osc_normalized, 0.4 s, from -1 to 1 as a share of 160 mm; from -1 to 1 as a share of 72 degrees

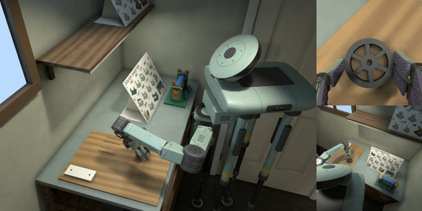R 576 61 32, -40 -14 -91, -34 94 0, 78. Base. Camera 653 1026 1082, -13 -78 -61, -99 14 3

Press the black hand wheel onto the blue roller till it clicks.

[0.019, 0.004, 0.044, 0.005, -0.027, 0.000, -0.16, 0.000, 0.000, 0.000]
